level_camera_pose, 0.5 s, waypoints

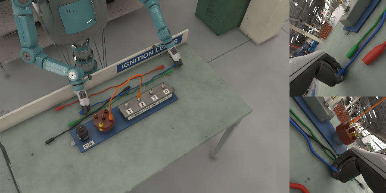R -324 1374 784, -17 97 -18, 49 -7 -87, 10, tips 13 33 124, 26 56 125, 5 60 125. L 229 1375 1134, 24 97 8, -55 7 83, 11, tips 14 -32 124, 22 -58 125, 4 -58 125. Base. Camera 1390, 1 84 54, 100 -2 0
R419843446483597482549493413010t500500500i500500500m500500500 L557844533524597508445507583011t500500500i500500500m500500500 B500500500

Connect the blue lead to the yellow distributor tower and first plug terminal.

R419845447482597483549493413000t508533486i493480491m500491496 L558844533524597508445507583000t506466483i498521490m501512495
